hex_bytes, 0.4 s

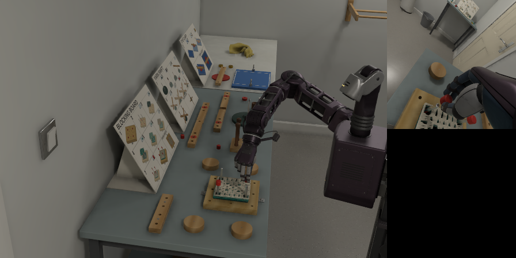R 209 866 1383, 0 100 0, -41 0 -91, 11, tips 13 28 104, 21 51 106, 5 51 105, -9 36 47, -18 35 43. Base. Camera 991, 1 44 90, 100 -3 0

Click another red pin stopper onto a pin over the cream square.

7FE7F88E7800800800FFF800800800800800800800800800800800800800800800800800800
